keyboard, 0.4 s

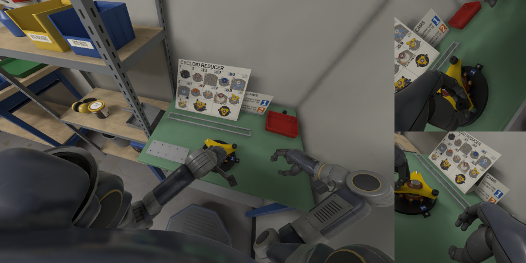R 329 517 204, -24 97 11, -22 -16 96, 36, tips 15 21 124, 23 73 125, 6 72 125, -10 40 66, -22 39 59. L 88 568 231, 0 100 0, -61 0 -79, 16, tips 15 -31 124, 24 -61 125, 6 -64 125, -10 -41 64, -21 -39 58. Base. Head 16 54. Camera 643, 0 81 59, 100 0 0

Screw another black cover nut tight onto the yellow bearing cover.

R> x1 L> f1 e27 x16 thumb 1 -5 -4 index 0 3 -2 middle -1 3 -2 ring 0 0 -3 little 0 -2 -2
